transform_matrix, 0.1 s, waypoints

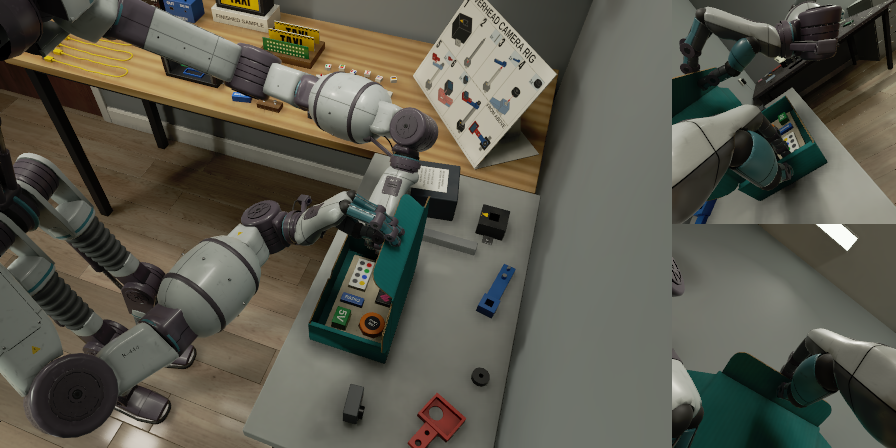R 769 22 243, 97 -10 -23, 22 -3 97, 0, tips 21 52 153, 28 70 155, 5 71 156. L 727 143 62, -1 -17 -99, 7 98 -17, 4, tips 21 -45 153, 30 -70 155, 5 -70 154. Base. Camera 833 -576 1008, -17 61 -78, 96 27 0
right matrix: 0.100 0.225 0.969 0.769 0.995 -0.028 -0.097 0.022 0.006 0.974 -0.226 0.243; gripper: 0.000; thumb: 0.021 0.052 0.153; index: 0.028 0.070 0.155; middle: 0.005 0.071 0.156
left matrix: -0.997 0.075 -0.011 0.727 0.076 0.982 -0.171 0.143 -0.002 -0.171 -0.985 0.062; gripper: 0.004; thumb: 0.021 -0.045 0.153; index: 0.030 -0.070 0.155; middle: 0.005 -0.070 0.154
base: 0.000 0.000 0.000

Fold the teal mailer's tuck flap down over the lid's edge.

right matrix: 0.097 -0.009 0.995 0.766 0.995 -0.001 -0.097 0.022 0.002 1.000 0.009 0.216; thumb: 0.024 0.075 0.144; index: 0.029 0.053 0.148; middle: 0.006 0.060 0.151
left matrix: -0.998 0.066 -0.014 0.727 0.067 0.983 -0.171 0.143 0.003 -0.171 -0.985 0.064; gripper: 0.000; thumb: 0.024 -0.068 0.144; index: 0.029 -0.054 0.149; middle: 0.006 -0.064 0.152
